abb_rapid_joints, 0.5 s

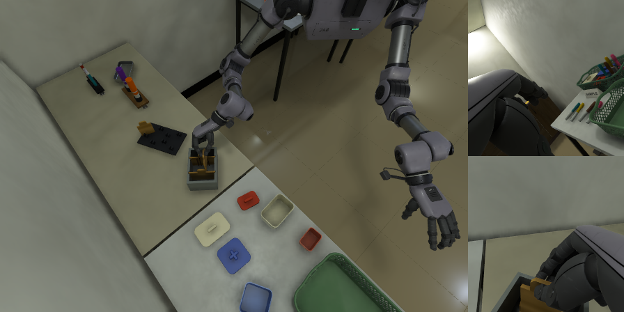R joints 0 37 109 -9 -82 105, 490 -548 183, 52 -7 -85, 5 -99 11, 1, tips 15 38 124, 21 55 125, 5 53 126, -12 42 56, -28 39 51. L joints 50 -7 62 156 43 -163, 816 116 269, 55 11 -83, -82 -12 -56, 96, tips 15 12 123, 26 -105 124, 5 -106 125, -16 -106 122, -40 -102 103. Torso joints 439. Base. Camera 952 -423 996, -48 0 -88, 2 100 -1
T_ROB_R: MoveAbsJ [0.4,36.9,108.7,-9.0,-82.1,104.5], vmax, fine, tool0;
T_ROB_R: g_MoveTo 1.0;
T_ROB_R: Set_thumb [14.9,38.0,124.0];
T_ROB_R: Set_index [21.1,54.6,125.3];
T_ROB_R: Set_middle [5.0,53.4,125.6];
T_ROB_R: Set_ring [-11.7,42.3,56.1];
T_ROB_R: Set_little [-27.6,39.5,50.9];
T_ROB_L: MoveAbsJ [49.9,-7.4,61.6,155.9,42.8,-163.1], vmax, fine, tool0;
T_ROB_L: g_MoveTo 96.0;
T_ROB_L: Set_thumb [15.0,12.0,123.1];
T_ROB_L: Set_index [25.9,-105.4,124.4];
T_ROB_L: Set_middle [5.0,-106.2,125.3];
T_ROB_L: Set_ring [-16.1,-106.3,121.7];
T_ROB_L: Set_little [-39.7,-102.0,103.2];
Set_torso [439.2];
Set_base [0.0,0.0,0.0];

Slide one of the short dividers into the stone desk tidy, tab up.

T_ROB_R: MoveAbsJ [-1.2,32.7,102.7,-13.5,-74.9,105.7], vmax, fine, tool0;
T_ROB_R: g_MoveTo 0.0;
T_ROB_R: Set_thumb [16.2,51.6,119.4];
T_ROB_R: Set_index [20.6,48.5,123.5];
T_ROB_R: Set_middle [5.0,46.6,122.4];
T_ROB_R: Set_ring [-11.5,41.5,56.5];
T_ROB_R: Set_little [-27.3,39.2,51.7];
Set_base [-0.1,-0.1,0.0];
